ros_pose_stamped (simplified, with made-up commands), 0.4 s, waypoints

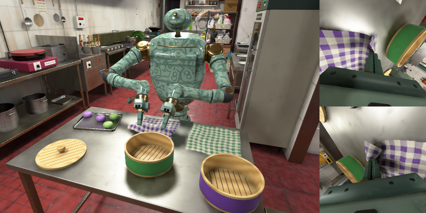R 558 -100 46, 65 12 -75, -76 2 -65, 2. L 557 33 44, 64 -15 -75, 76 -2 65, 2. Base. Camera 1389 233 554, -88 -24 -42, -26 96 1
right_pose: {position: {x: 0.5582, y: -0.0996, z: 0.0458}, orientation: {x: -0.669, y: 0.653, z: -0.204, w: 0.289}}
right_gripper: {position: 0.0020}
left_pose: {position: {x: 0.5573, y: 0.0329, z: 0.0443}, orientation: {x: 0.687, y: 0.637, z: 0.195, w: 0.292}}
left_gripper: {position: 0.0018}
base: {forward: 0.0000, left: 0.0000, turn_left: 0.000}

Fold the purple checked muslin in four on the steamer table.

right_pose: {position: {x: 0.5762, y: -0.1007, z: 0.0279}, orientation: {x: -0.676, y: 0.666, z: -0.174, w: 0.264}}
right_gripper: {position: 0.0054}
left_pose: {position: {x: 0.5747, y: 0.0318, z: 0.0268}, orientation: {x: 0.694, y: 0.648, z: 0.167, w: 0.266}}
left_gripper: {position: 0.0000}
base: {forward: 0.0002, left: 0.0003, turn_left: -0.001}
